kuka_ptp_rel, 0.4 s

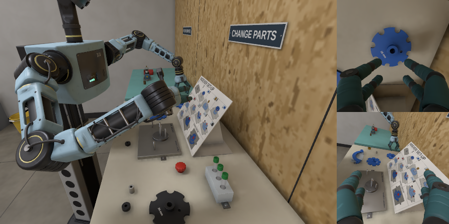R joints 36 43 -21 100 115 -80 17, 477 -115 1147, -1 93 -36, 96 11 27, 112, tips 19 -66 131, 19 66 131, -19 66 131, -19 -66 131. L joints -39 109 12 93 -76 51 31, 465 485 957, 18 -2 -98, 90 41 16, 40, tips 19 28 131, 19 -28 131, -19 -28 131, -19 28 131. Torso joints 770. Base. Camera 571 -699 1378, -16 88 -44, 99 17 -1

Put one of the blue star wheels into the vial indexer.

R: PTP_REL {A1 -0.16, A2 0.12, A3 0.11, A4 0.26, A5 0.05, A6 0.07, A7 0.05}
L: PTP_REL {A1 -18.73, A2 11.81, A3 6.58, A4 -15.24, A5 14.16, A6 1.60, A7 8.60}
L: GRIP(40.4)
